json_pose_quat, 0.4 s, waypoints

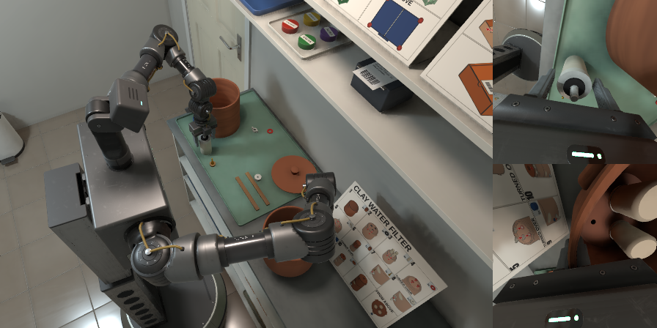R 590 -191 138, 3 1 -100, -99 -16 -4, 8. L 364 374 89, 0 0 -100, 98 20 0, 72. Base. Camera 145 -629 1317, 22 54 -81, 93 -37 1
{"right": {"position": [0.590, -0.191, 0.138], "rotation": [0.015, -0.761, 0.649, -0.010], "gripper": 0.008}, "left": {"position": [0.364, 0.374, 0.089], "rotation": [0.001, -0.632, -0.775, -0.001], "gripper": 0.072}, "base": [0.000, 0.000, 0.000]}

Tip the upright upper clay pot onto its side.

{"right": {"position": [0.553, -0.161, 0.168], "rotation": [0.086, -0.830, 0.549, -0.055], "gripper": 0.000}, "left": {"position": [0.362, 0.374, 0.090], "rotation": [0.000, -0.632, -0.775, -0.002]}}
